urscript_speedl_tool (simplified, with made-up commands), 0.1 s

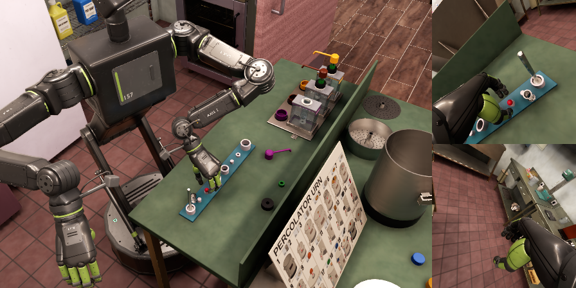R -281 802 384, 0 100 -1, 30 -1 -95, 50, tips 15 14 124, 21 79 125, 4 80 125, -12 80 122, -27 82 109. L -41 1020 773, 1 100 0, -77 1 64, 31, tips 15 -24 124, 24 -70 125, 6 -70 125, -10 -40 66, -22 -39 59. Base. Camera 1066, -1 73 69, 100 1 0

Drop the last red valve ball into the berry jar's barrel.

right: speedl(in_tool([0.000, 0.000, 0.000, 0.00, 0.00, 0.00]), a=5)
right: rq_move(121)
right: set_thumb([0.000, 0.000, 0.000])
right: set_index([0.000, 0.000, 0.000])
right: set_middle([0.000, 0.000, 0.000])
right: set_ring([0.000, 0.000, 0.000])
right: set_little([0.000, 0.000, 0.000])
left: speedl(in_tool([0.000, 0.001, 0.048, 0.00, 0.00, 0.00]), a=5)
left: rq_move(172)
left: set_thumb([0.000, 0.000, 0.000])
left: set_index([0.000, 0.000, 0.000])
left: set_middle([0.000, 0.000, 0.000])
left: set_ring([0.000, 0.000, 0.000])
left: set_little([0.000, 0.000, 0.000])
set_base([0.000, 0.000, 0.00])
